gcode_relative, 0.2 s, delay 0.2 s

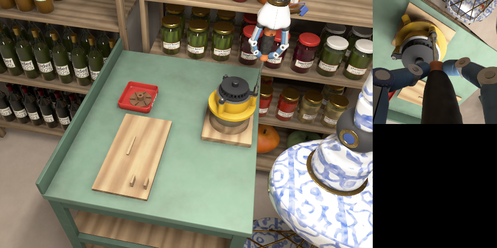R 295 -241 318, 2 6 -100, -3 100 6, 18, tips 0 -14 146, 16 9 145, -16 9 145. Base. Camera 386 595 879, 10 -67 -73, -98 -18 3

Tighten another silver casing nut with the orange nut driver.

G91 G1 X-0.5 Y1.1 Z0.1 A0.4 B-0.2 C-25.7 S3.5
